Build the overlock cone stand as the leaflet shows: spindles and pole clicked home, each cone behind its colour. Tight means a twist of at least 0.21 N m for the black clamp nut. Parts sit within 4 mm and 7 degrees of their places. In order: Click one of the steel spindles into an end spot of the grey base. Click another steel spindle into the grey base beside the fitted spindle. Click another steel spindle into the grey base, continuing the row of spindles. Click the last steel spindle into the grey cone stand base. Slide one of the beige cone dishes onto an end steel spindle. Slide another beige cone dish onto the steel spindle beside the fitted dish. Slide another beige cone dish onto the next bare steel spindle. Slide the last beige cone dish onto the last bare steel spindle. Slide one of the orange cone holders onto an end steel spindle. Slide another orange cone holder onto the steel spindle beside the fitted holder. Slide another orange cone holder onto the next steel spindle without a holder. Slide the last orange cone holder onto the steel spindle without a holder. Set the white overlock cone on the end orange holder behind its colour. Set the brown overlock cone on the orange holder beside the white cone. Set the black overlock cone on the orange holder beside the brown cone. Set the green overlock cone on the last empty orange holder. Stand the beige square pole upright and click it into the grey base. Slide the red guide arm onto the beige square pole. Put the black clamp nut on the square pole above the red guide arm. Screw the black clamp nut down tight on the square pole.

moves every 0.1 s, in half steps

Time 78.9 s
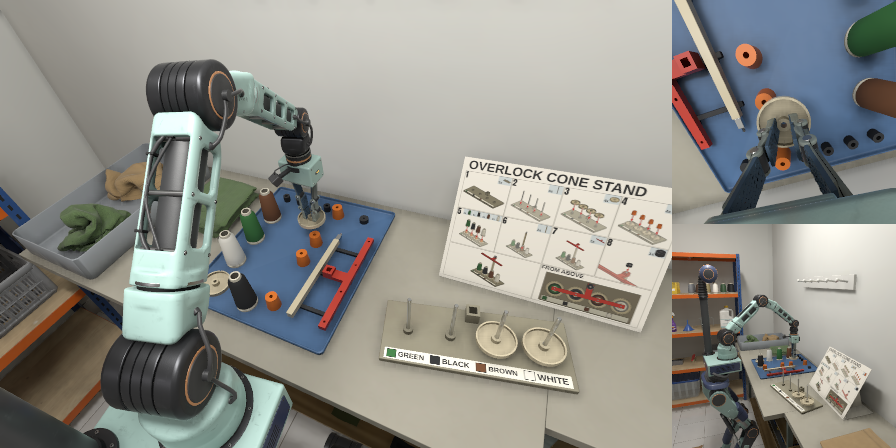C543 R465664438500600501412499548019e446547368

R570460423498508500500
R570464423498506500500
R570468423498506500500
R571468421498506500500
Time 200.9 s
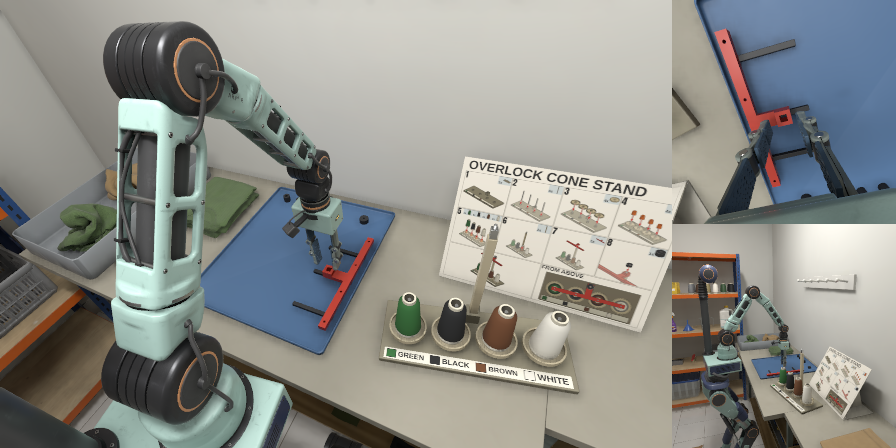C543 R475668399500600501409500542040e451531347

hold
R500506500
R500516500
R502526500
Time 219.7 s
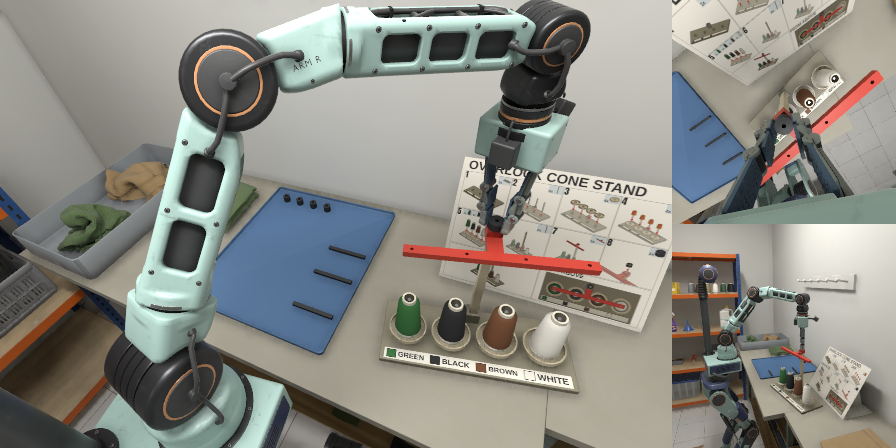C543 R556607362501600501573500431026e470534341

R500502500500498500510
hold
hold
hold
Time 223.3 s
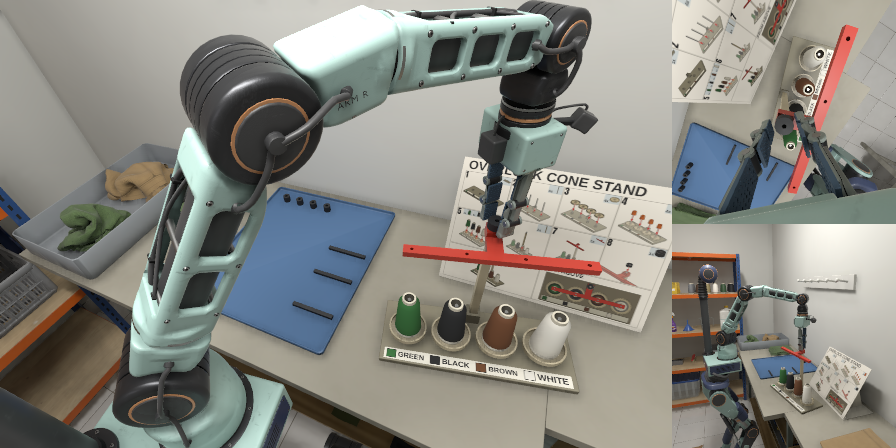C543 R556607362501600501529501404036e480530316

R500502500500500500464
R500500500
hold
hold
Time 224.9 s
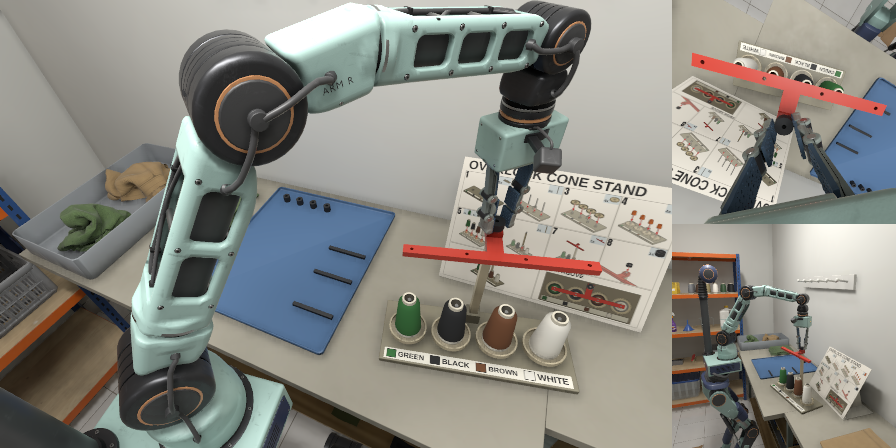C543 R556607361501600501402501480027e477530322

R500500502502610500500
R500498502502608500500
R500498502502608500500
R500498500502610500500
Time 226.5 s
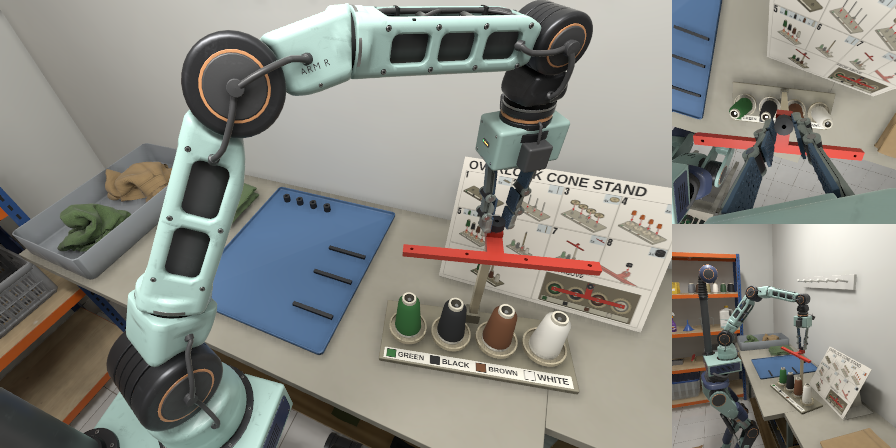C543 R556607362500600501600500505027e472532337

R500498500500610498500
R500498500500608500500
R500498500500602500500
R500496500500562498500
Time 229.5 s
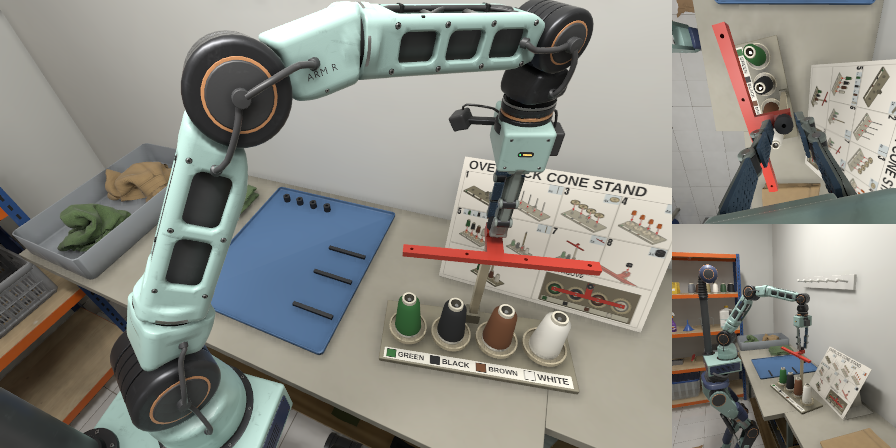C543 R556606362500600501507499600036e474530330

R500500500500394498500
R500500500500392500500
R500500500498394500500
R500500500498394500500
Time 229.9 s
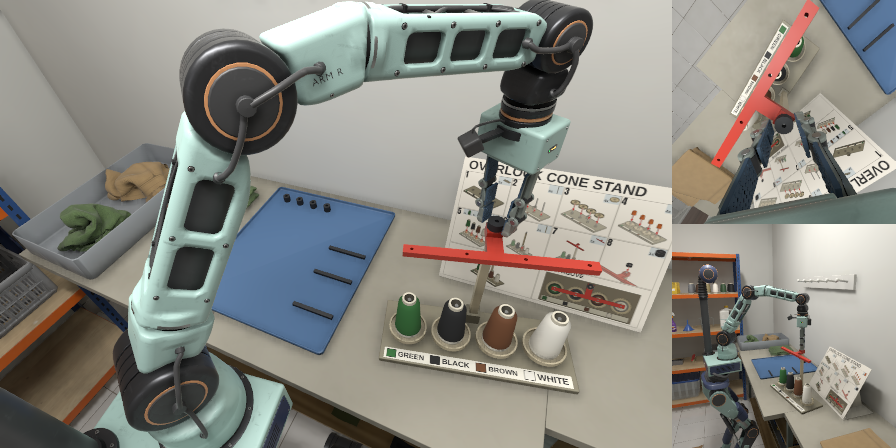C543 R556606362501600501433500574036e475530327

R500498500500394500500
R500500500500394500500
R500500500500394500500
R500500500500394500500
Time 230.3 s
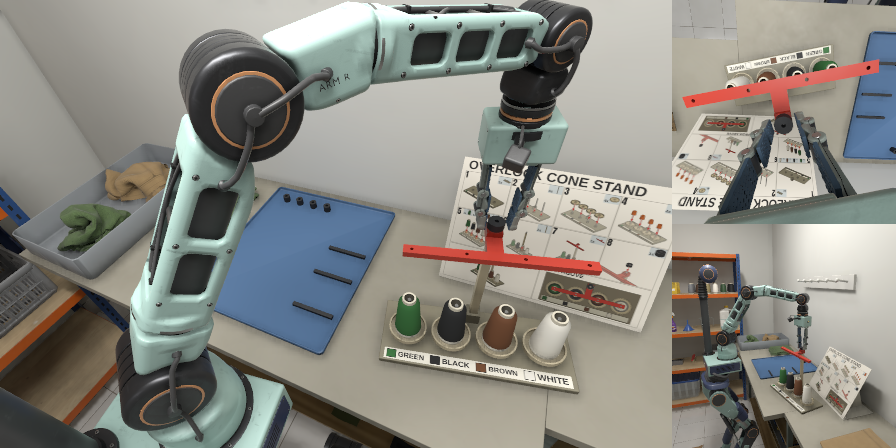C543 R556606362501600501400500504036e477530324

R500500500500394498500
R500500500500392498500
R500500500500394500500
R500500500500394500500
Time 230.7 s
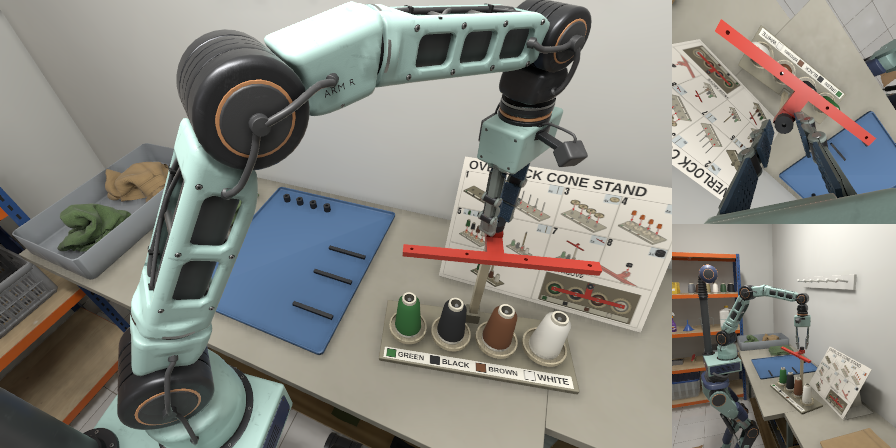C543 R556606362501600501428501430036e478530320

R500500500500394500500
R500500500500416500500
R500500500500460500500
hold
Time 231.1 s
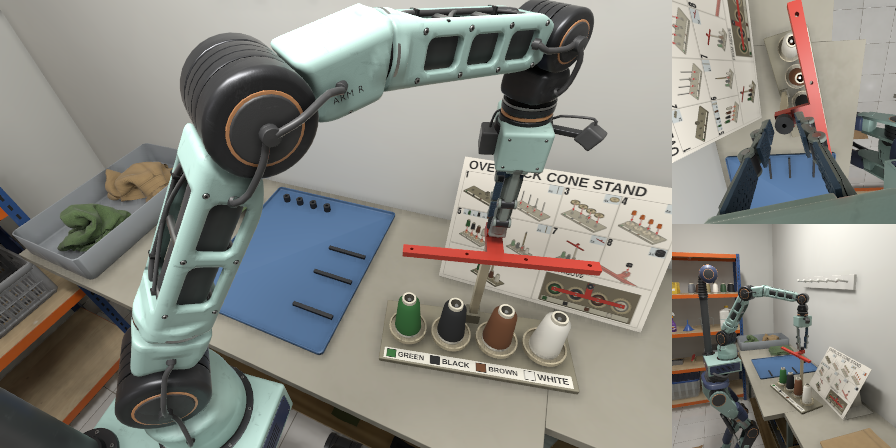C543 R556606362500600501478501402036e479530318

hold
R500500500500500500464
hold
hold
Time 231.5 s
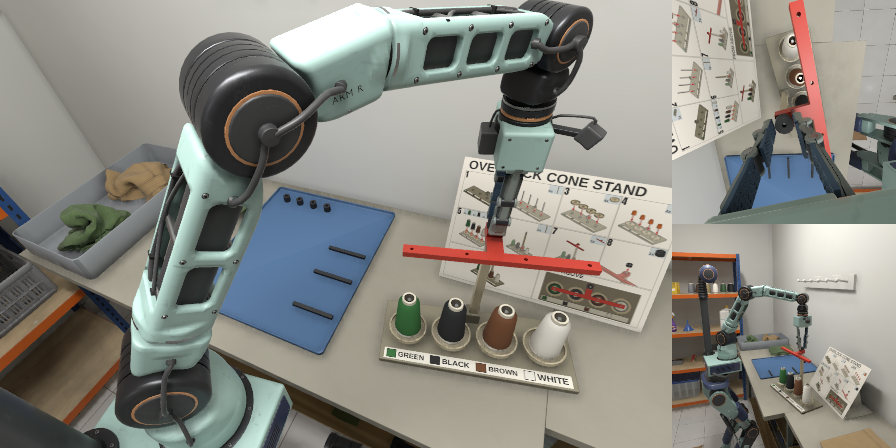C543 R556606361500600501479501402027e479530318

hold
hold
hold
R500500502500524500500
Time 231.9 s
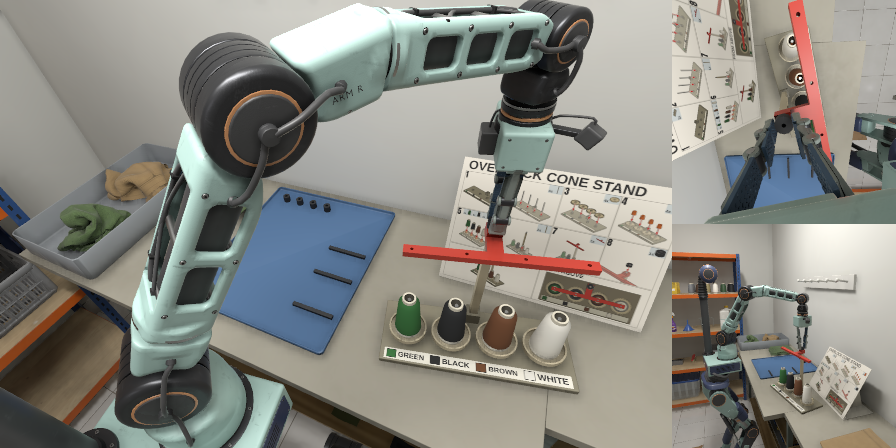C543 R556606361500600501478501402026e479530318

R500500502500568500500
R500500500500598500500
R500500500500604500500
R500500500500606500500
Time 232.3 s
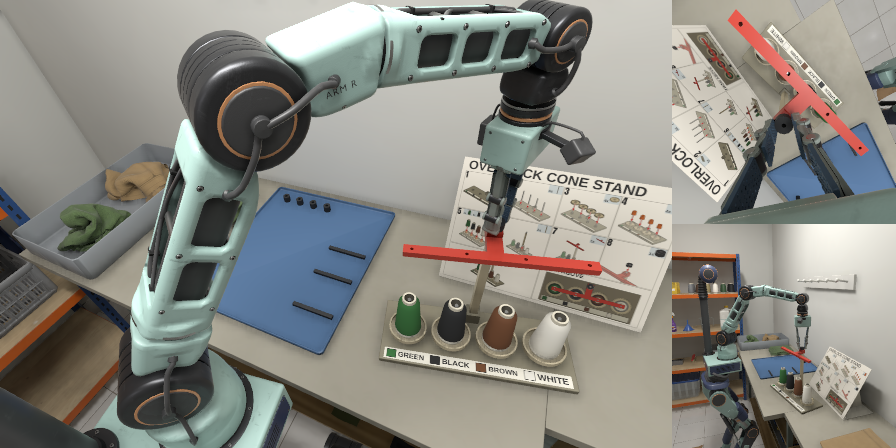C543 R556606362501600501425501434026e478530321

R500500500500608500500
R500500500500606502500
R500500500500606502500
R500500500500608500500
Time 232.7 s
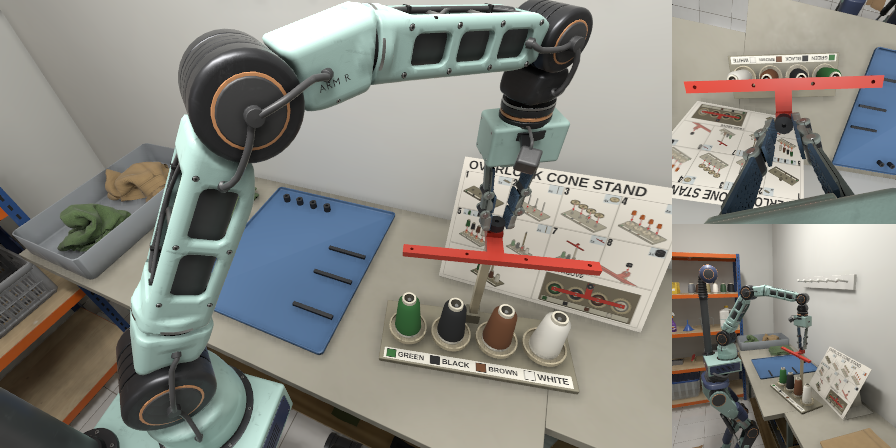C543 R556606362501600501400501509026e476530324

R500500500500606500500
R500500500500606500500
R500500500500608500500
R500500500502608502500
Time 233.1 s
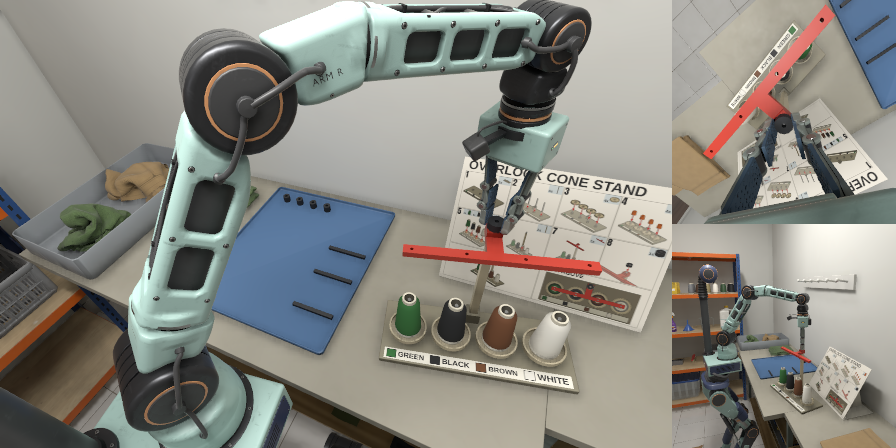C543 R556606362501600501438500578026e475530327

R500500500502606500500
R500500500500606500500
R500500500500606502500
R500498500502606502500
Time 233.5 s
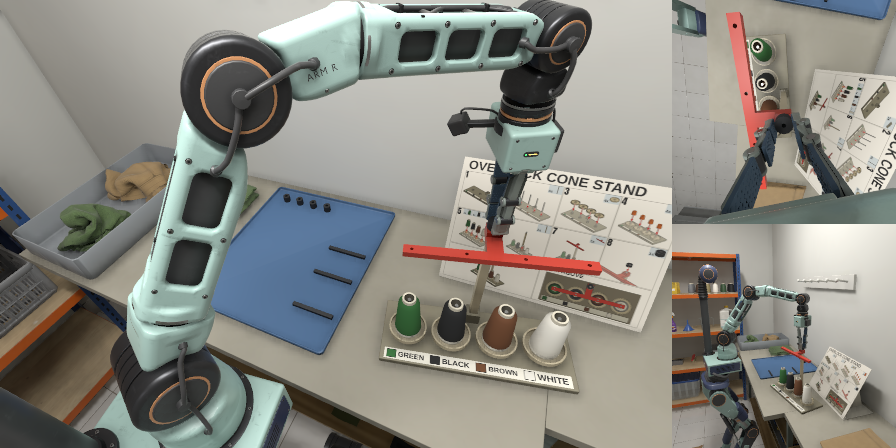C543 R556606361501600501513499599026e474531330

R500498500502606500500
R498498500500606500500
R498498502500606500500
R500498500500608500500
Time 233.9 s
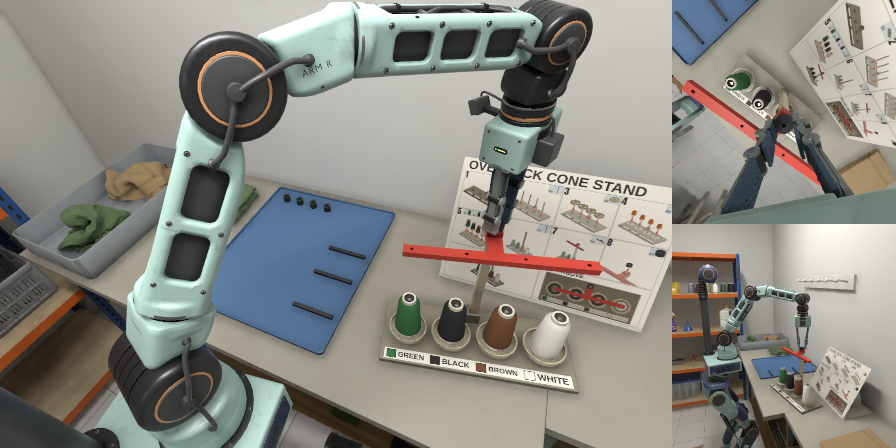C543 R556606361501600501580499560025e472531334

R500498500500608500500
R500498500502606500500
R500498500502606500500
R500498502500606500500
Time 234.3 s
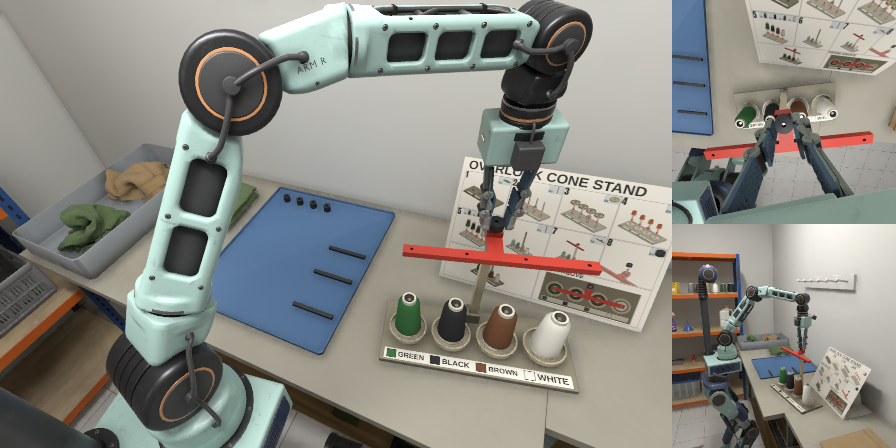C543 R556607361501600501599500483025e471533338

R500498502500608500500
R500498500500582500500
R500498500500540500500
hold
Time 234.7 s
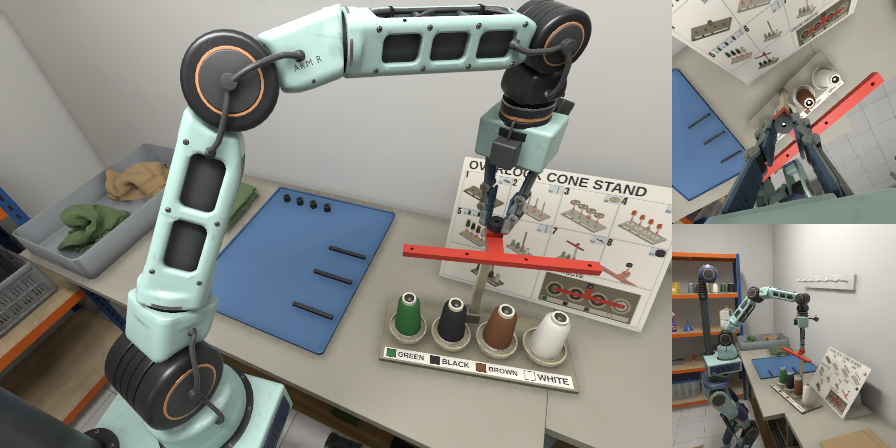C543 R556607361501600501573500432025e470534341

hold
R500498502500498500511
hold
hold
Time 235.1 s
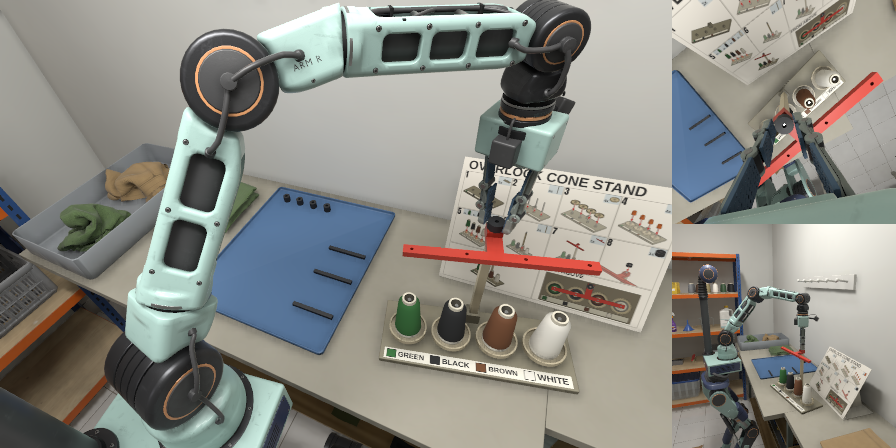C543 R556606362501600501573500432035e470534341

hold
R500500498500494500500
R500500498500456500500
R500500500500416500500
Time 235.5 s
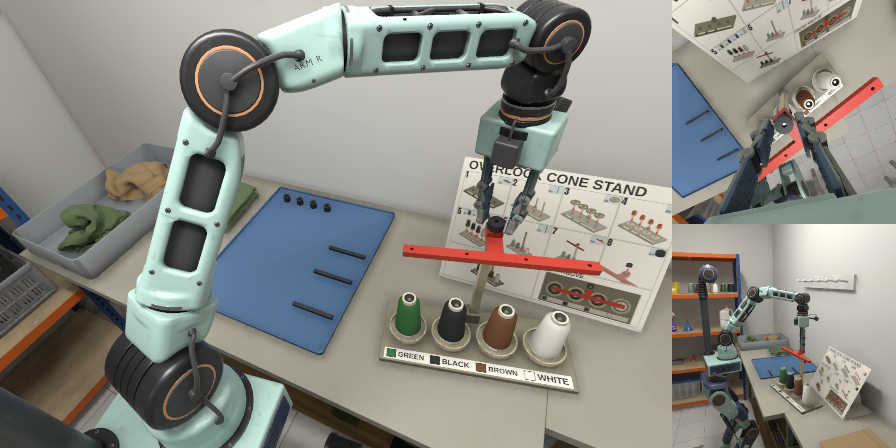C543 R556606362501600501582500443036e470534340

R500500500500396500500
R500500500500392500500
R500500500500394500500
R500500500500394500500
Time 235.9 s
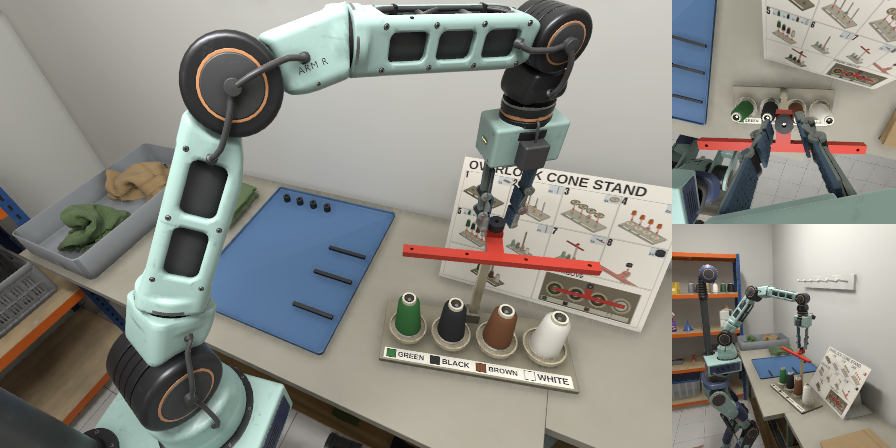C543 R556606362500600501598499518036e472532336

R500500500500394498500
R500500500500394498500
R500500500500392500500
R500500500500394500500
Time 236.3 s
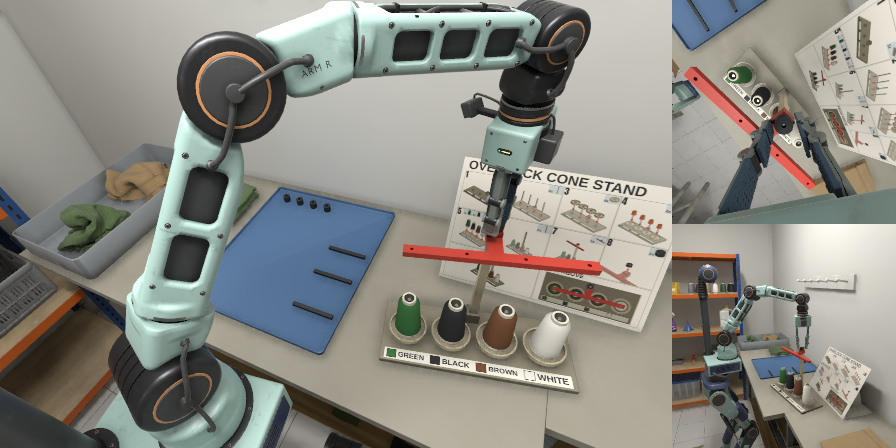C543 R556606362501600501555498584036e473531332

R500500500500394500500
R500500500498394500500
R500500500498394500500
R500500500500394500500
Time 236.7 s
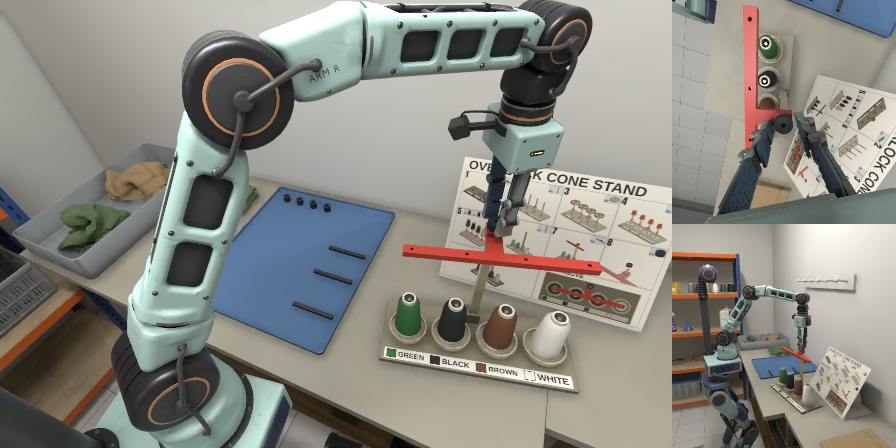C543 R556606362501600501477499597036e474530329

R500500500500394500500
R500500500500394500500
R500500500500394498500
R500500500500394498500
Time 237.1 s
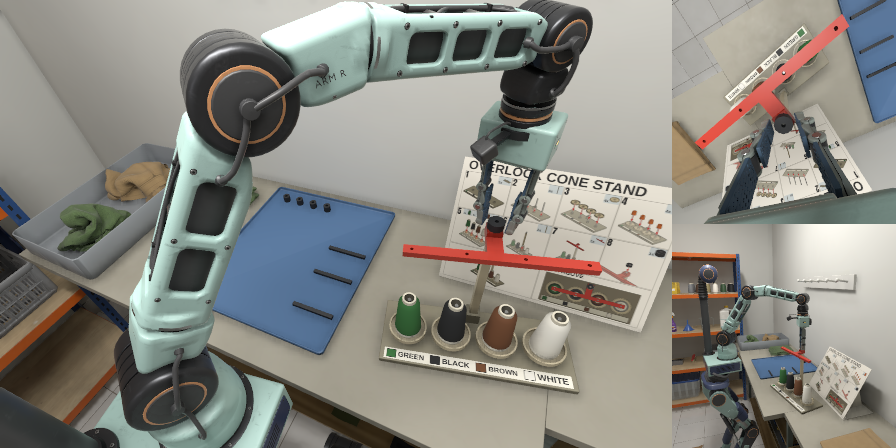C543 R556606362501600501414500551036e476530325

R500500500500394500500
R500500500500392500500
R500500498498394500500
R500500500498394500500
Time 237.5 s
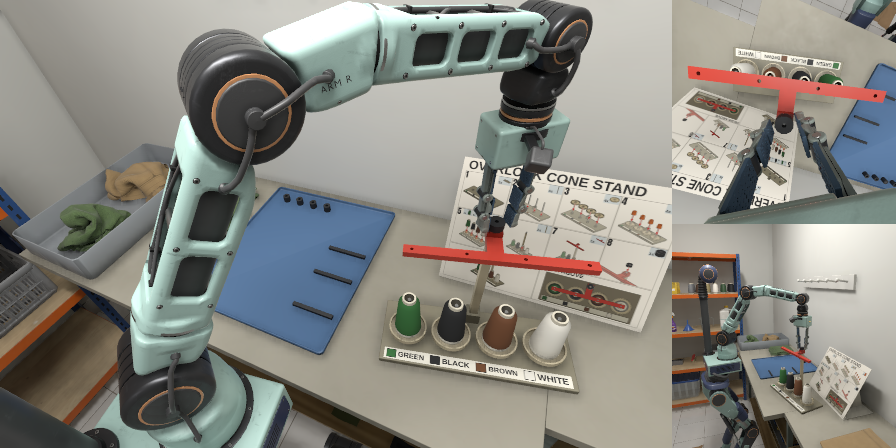C543 R556606362501600501404501473036e477530322

R502500500500394500500
R500500500500394500500
R500500500500394498500
R500500502500402500500
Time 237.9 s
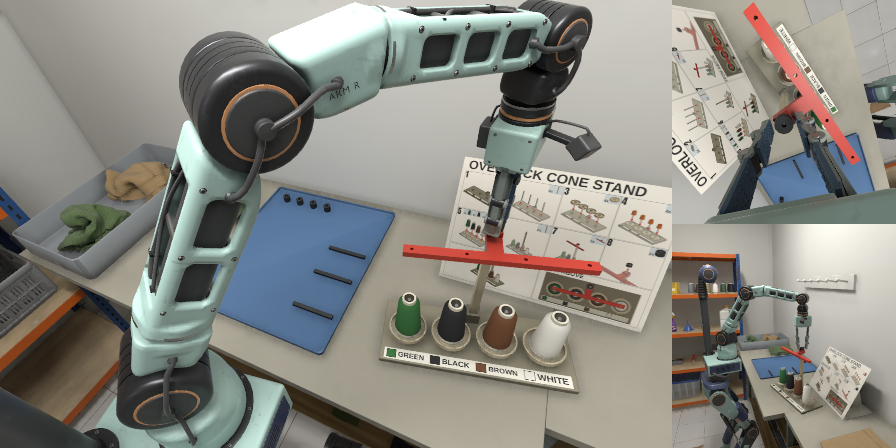C543 R556606362501600501452501412036e479530319

R500500500500438500500
R500500500
hold
R500500500500500500464
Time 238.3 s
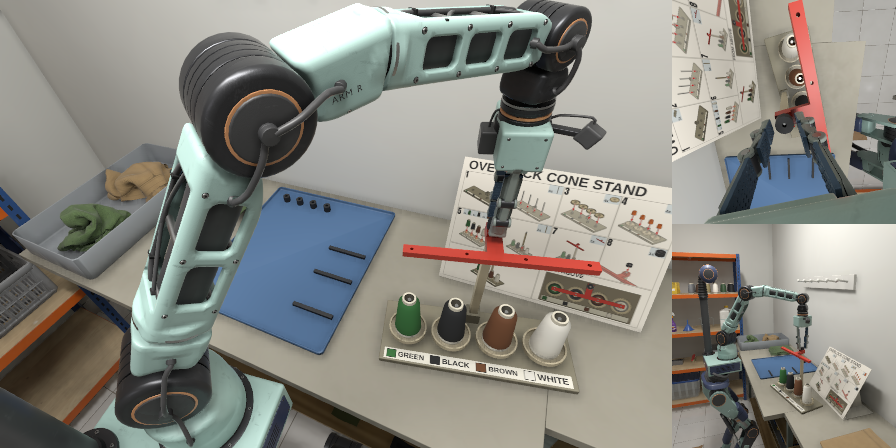C543 R556606362501600501478501402036e479530318

hold
hold
hold
hold
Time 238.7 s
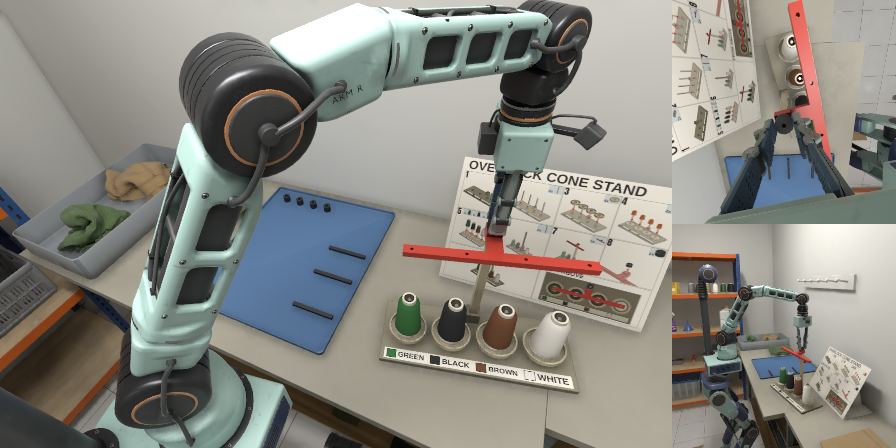C543 R556606361501600501478501402027e479530318

hold
R500500500500508500500
R500500500500546500500
R500500502500586500500
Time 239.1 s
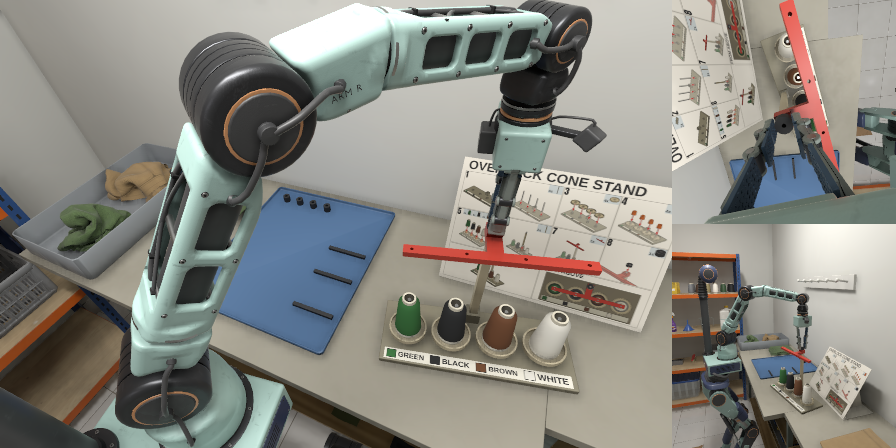C543 R556606361501600501464501407026e479530319

R500500502502602500500
R500500500502604500500
R500500500502606500500
R500500502502606500500
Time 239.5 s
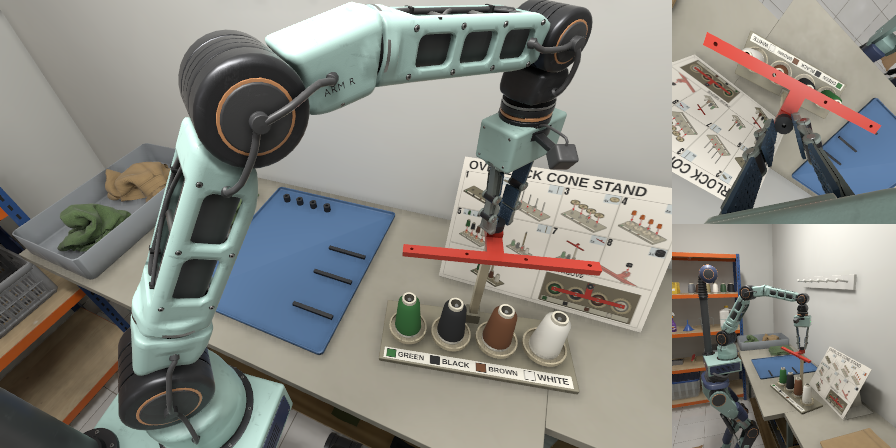C543 R556606361501600501409501459026e477530322

R500500502502608500500
R500500500500608500500
R500498500500608500500
R500498500500606500500
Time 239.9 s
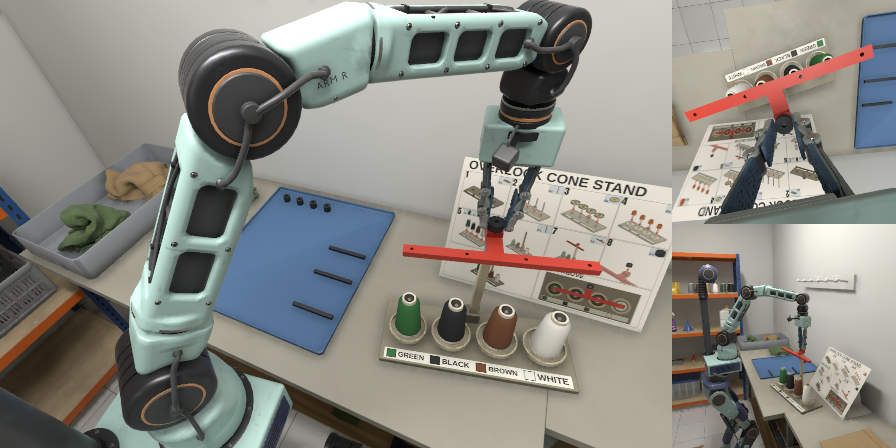C543 R556606361501600501408501538026e476530325

R500498500502606500500
R500498500502606500500
R500498500502606502500
R500498500502608502500
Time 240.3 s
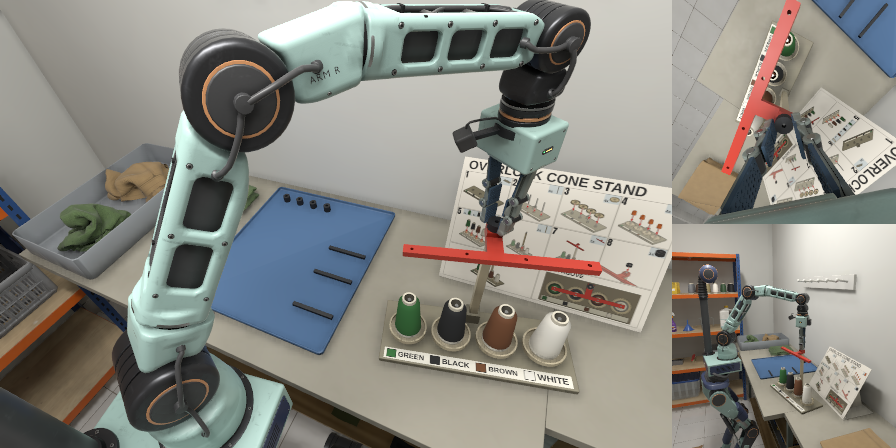C543 R556607361501600501463500593026e474530328

R500498502502608500500
R500498500502606500500
R500498500502606500500
R500498500502606500500
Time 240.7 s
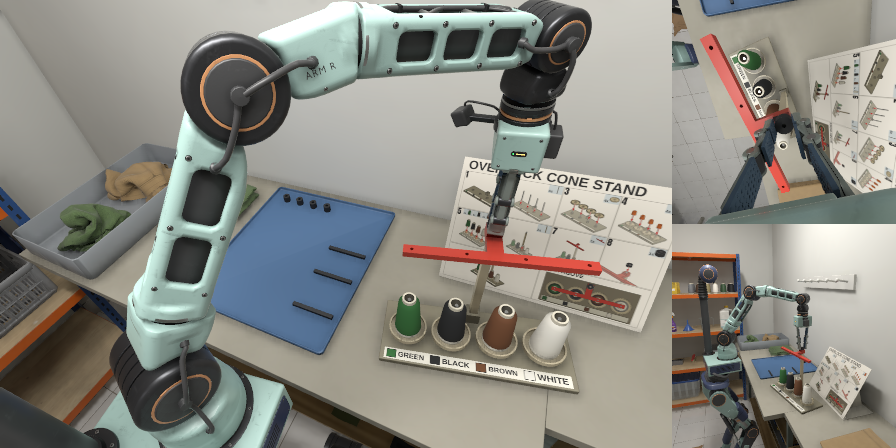C543 R556607362501600500542499591026e473531332

R500498500502608500500
R500498500502606500500
R500498500502606500500
R500498500502606500500
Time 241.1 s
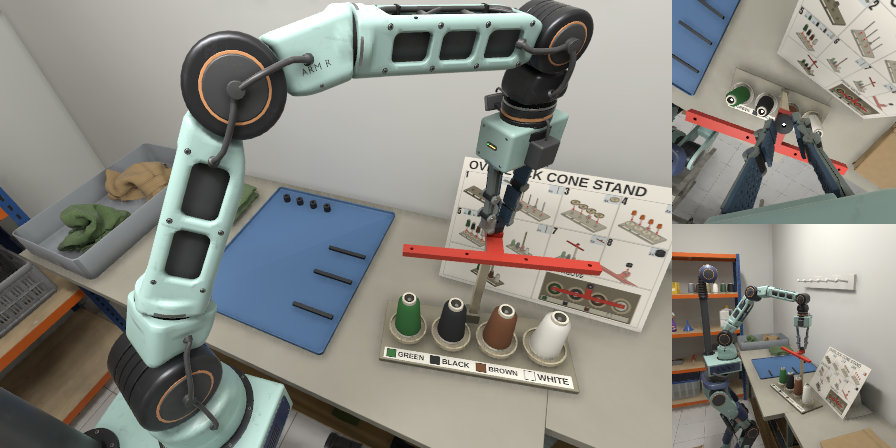C543 R556607362500600501595499533026e472532336

R500498500500606500500
R500498500500606500500
R500498500500606500500
R500498500500600500500
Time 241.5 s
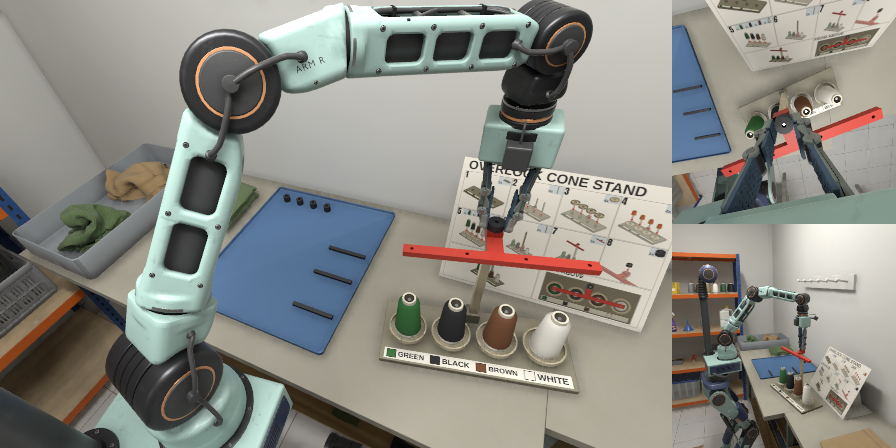C543 R556607362501600501589500454026e471533340

R500496500500562500500
R500496500500522500500
hold
hold
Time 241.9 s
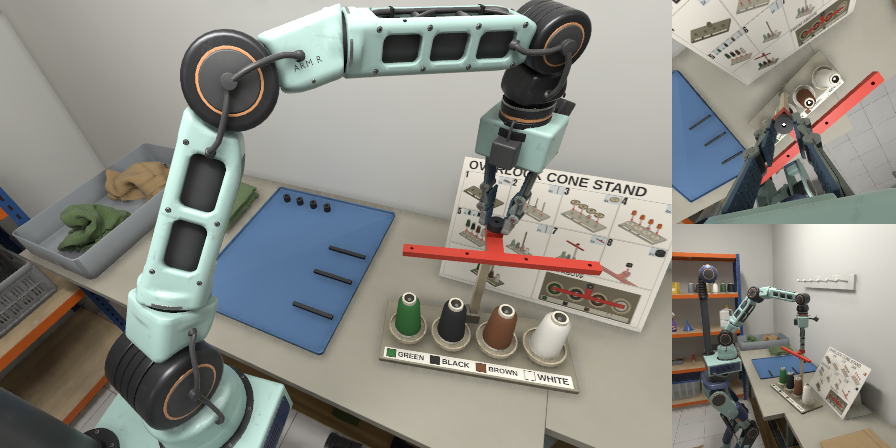C543 R556607362501600501573500432026e470534341

R500496500500500500510
hold
hold
hold
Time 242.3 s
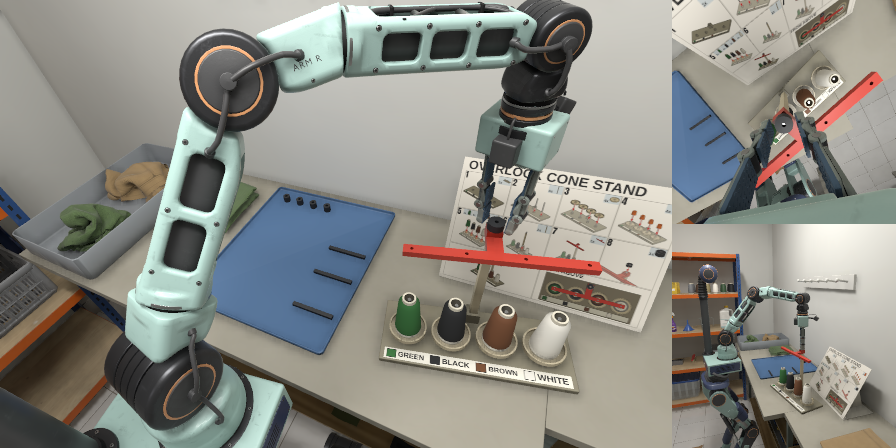C543 R556606362501600501573500432037e470534341

R498502500500476500500
R498502500500432500500
R500500500500402500500
R502500500500394500500
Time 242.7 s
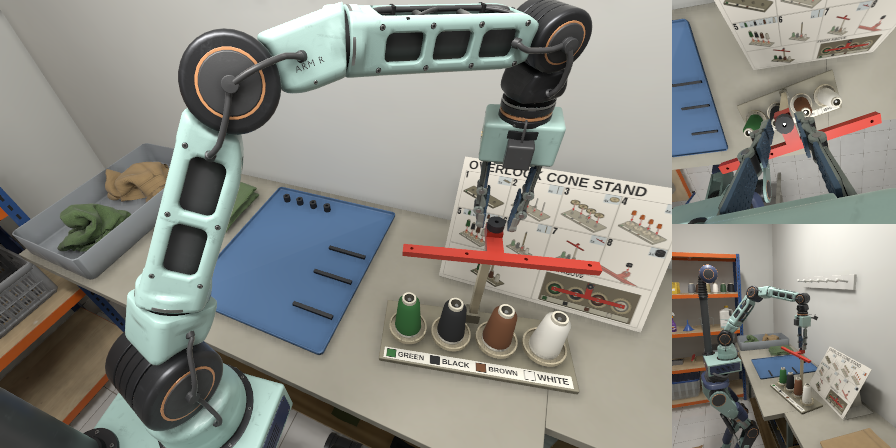C543 R556606362501600501598500478037e471533339

R500500500500394498500
R500500500500394498500
R500500500498394500500
R500502498498394500500
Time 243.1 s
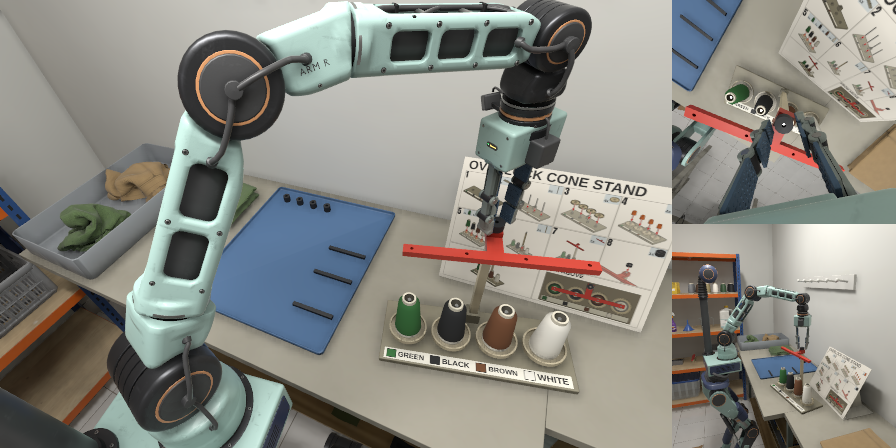C543 R556606362501600501583499555037e472531335

R500500500500392500500
R500498500500394500500
R500500500500396500500
R500500500500396500500
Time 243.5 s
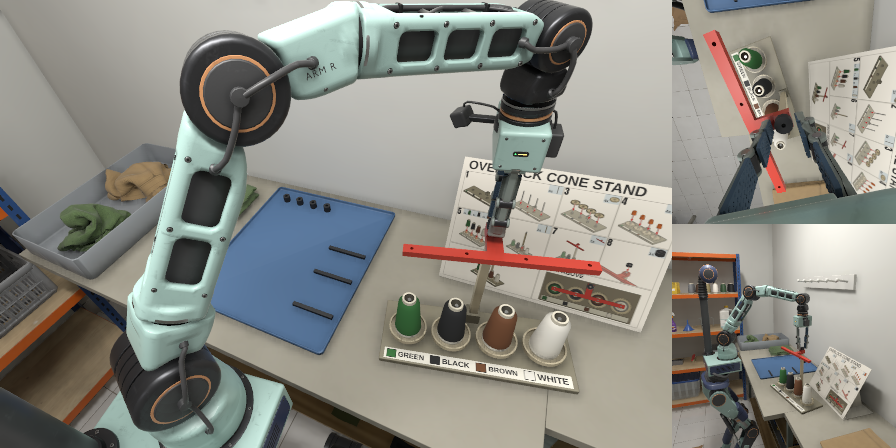C543 R556606362501600501518499598037e474531331

R500500500500392500500
R500500500500392500500
R500500500500394500500
R500500500500394498500
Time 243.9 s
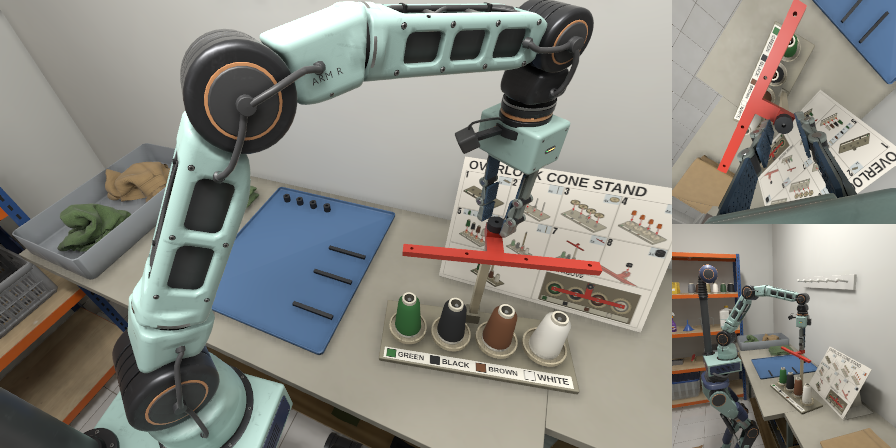C543 R556606361501600501441499581037e475530327

R500500500500394498500
R500500500498394500500
R500500500498396500500
R500500500500394500500
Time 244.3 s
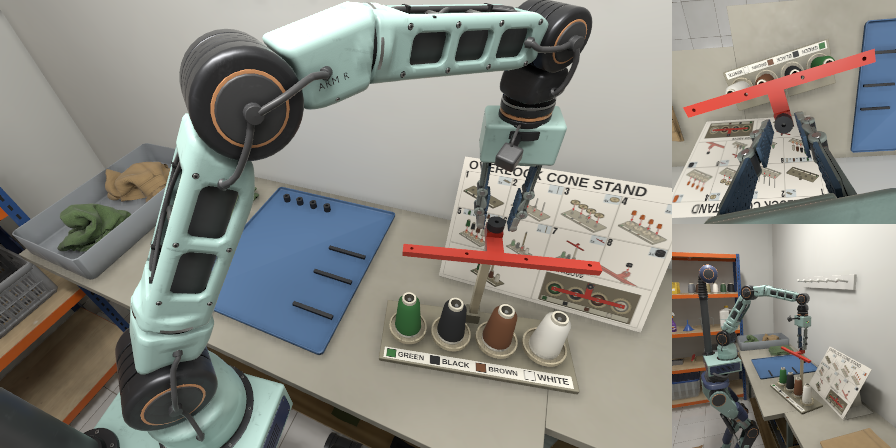C543 R556606362501600501401501514037e476530324

R500500500500392500500
R500500500500394500500
R500500502500394500500
R500500500500394500500
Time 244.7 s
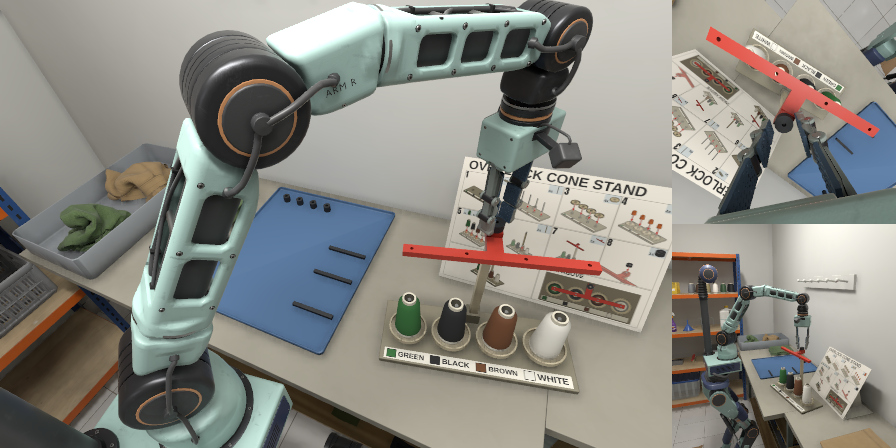C543 R556606362500600501421501438037e478530321

R500500500500394498500
R500500500500392498500
R500500500500418500500
R500500500500460500500
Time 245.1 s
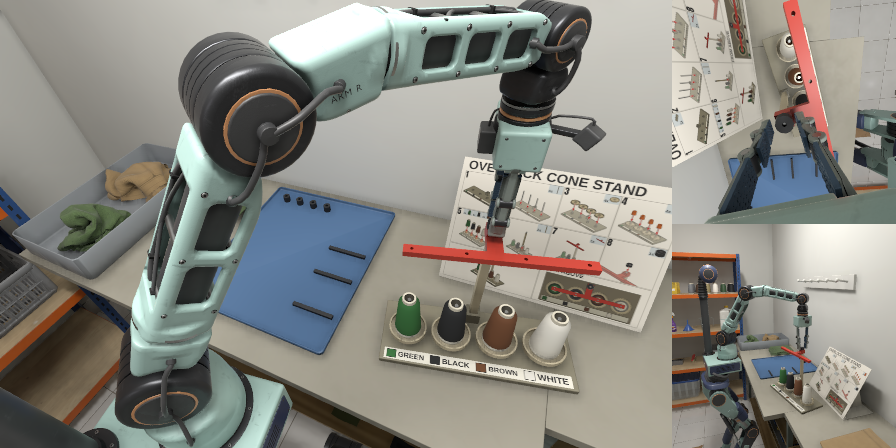C543 R556606362501600501477501403037e479530319

hold
hold
hold
hold
R500502500
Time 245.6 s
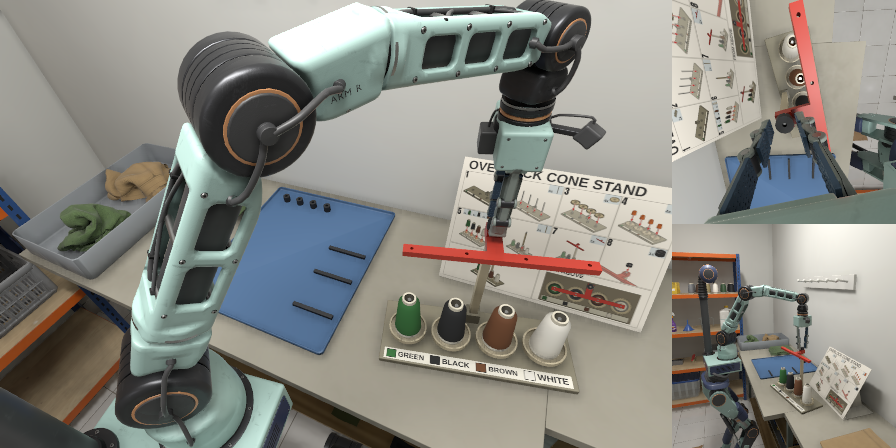C543 R556606362501600501478501402037e479530318

R500504500
hold
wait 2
R500500500500500500464
hold
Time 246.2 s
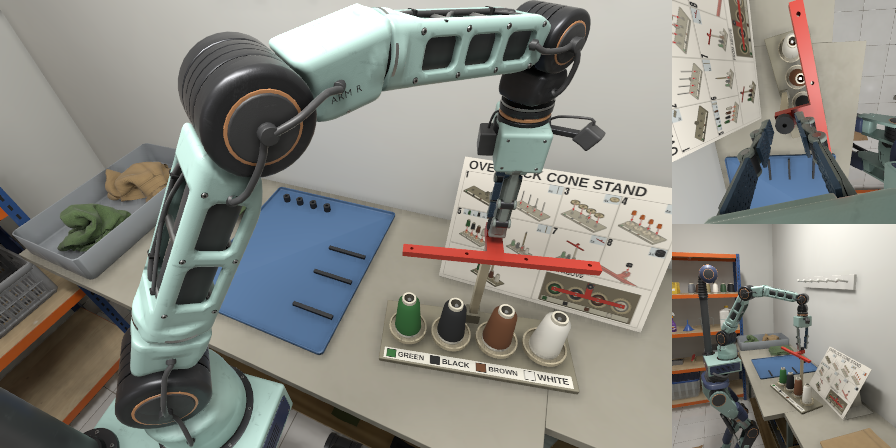C543 R556607362501600501478501402037e479530318

hold
hold
hold
hold
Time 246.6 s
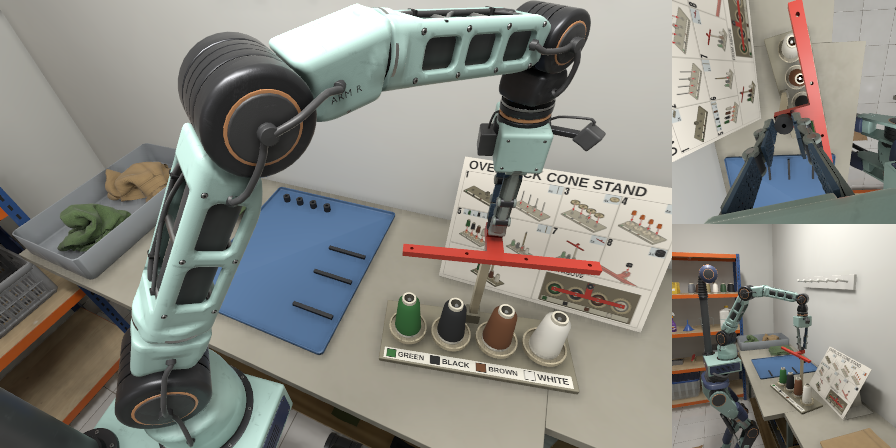C543 R556607361501600501478501403027e479530318

R500500500500522500500
R500500500500564500500
R500500500500592502500
R500500502502600502500
